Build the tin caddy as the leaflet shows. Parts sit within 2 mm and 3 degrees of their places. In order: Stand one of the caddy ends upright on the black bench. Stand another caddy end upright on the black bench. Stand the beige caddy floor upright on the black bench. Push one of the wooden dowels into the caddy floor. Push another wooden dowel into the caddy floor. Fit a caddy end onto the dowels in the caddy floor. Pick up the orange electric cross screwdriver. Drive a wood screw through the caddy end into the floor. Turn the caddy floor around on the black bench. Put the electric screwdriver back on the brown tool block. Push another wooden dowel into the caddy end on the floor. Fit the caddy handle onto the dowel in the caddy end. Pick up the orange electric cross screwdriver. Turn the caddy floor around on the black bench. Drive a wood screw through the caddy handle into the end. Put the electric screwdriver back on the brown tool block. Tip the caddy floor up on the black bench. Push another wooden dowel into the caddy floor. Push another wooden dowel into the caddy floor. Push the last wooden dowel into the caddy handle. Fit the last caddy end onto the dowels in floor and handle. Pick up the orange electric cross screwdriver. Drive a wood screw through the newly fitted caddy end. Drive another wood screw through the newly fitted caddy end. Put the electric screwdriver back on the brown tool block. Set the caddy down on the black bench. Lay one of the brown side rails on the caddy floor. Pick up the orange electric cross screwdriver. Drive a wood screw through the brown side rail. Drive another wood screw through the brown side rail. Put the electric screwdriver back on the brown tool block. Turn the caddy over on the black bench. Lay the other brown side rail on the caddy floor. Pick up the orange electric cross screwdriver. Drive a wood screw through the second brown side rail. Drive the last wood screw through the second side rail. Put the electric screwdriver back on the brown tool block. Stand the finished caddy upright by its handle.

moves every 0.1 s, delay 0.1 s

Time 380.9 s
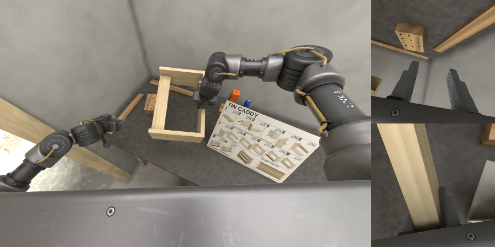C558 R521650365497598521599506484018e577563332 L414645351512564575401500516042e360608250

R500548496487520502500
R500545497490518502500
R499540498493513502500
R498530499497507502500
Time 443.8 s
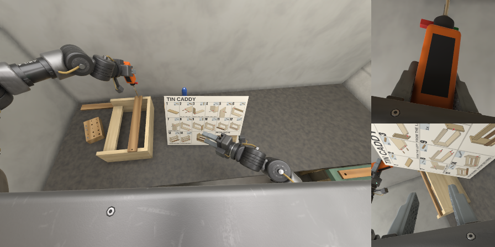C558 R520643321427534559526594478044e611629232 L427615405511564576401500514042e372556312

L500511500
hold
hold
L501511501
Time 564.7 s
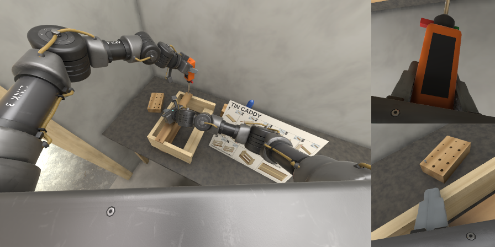C558 R470656370446556562576500566000e571618305 L510613405562564546440499580042e424549333

hold
L500513501
hold
L500513501
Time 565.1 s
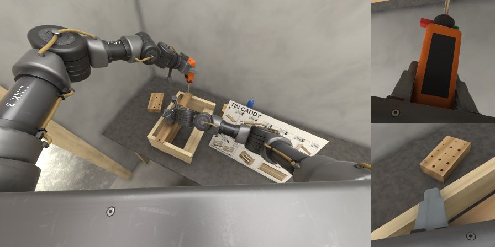C558 R470656370446556562576500566000e571618305 L510613405562564547440499580042e424549333

hold
L500513501
hold
L500513501
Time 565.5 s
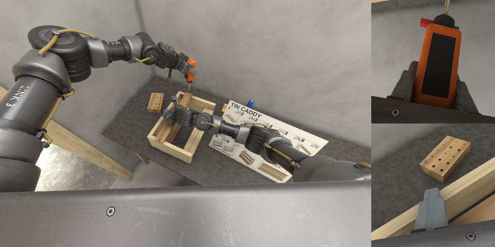C558 R470656370446556562576500566000e571618305 L510613405561564547440499580042e424549333

hold
hold
hold
hold
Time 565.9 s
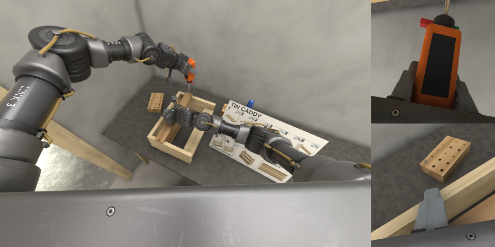C558 R470656370446556562576500566000e571618305 L510613405561564547440499580042e424549333

hold
hold
L500513501
hold
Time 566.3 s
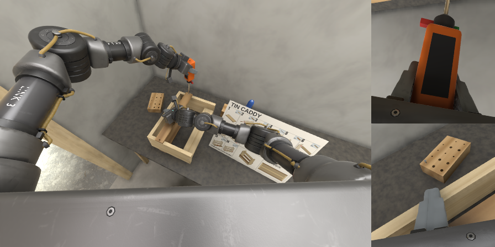C558 R470656370446556562576500566000e571618305 L510614405561564547440499580042e424549333

hold
L500514501
hold
hold
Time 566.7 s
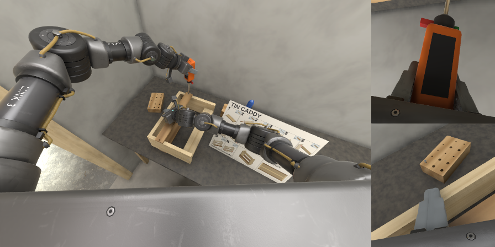C558 R470656370446556562576500566000e571618305 L510614405561564547440499580042e424549333

L500514501
hold
L500515501
hold
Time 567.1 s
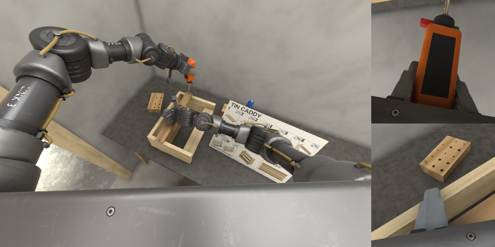C558 R470656370446556562576500566000e571618305 L510614405561564547440499580042e424549333

L500515501
hold
L500516501
hold
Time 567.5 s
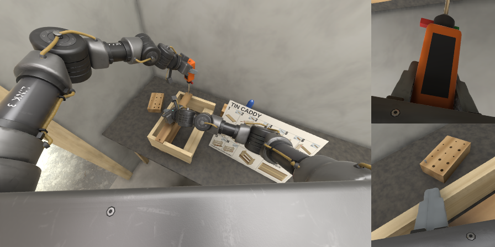C558 R470656370446556562576500566000e571618305 L510614405561564547440499580042e424550333

L500516501
hold
L500516501
L500517501
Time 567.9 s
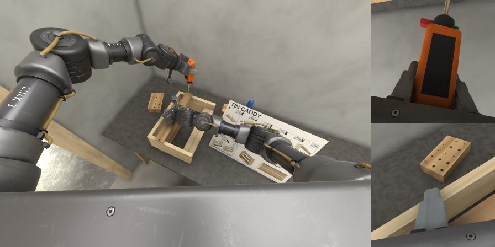C558 R470656370446556562576500566000e571618305 L510614405561564547440499580042e424550333

hold
hold
L500517501499502500500
hold
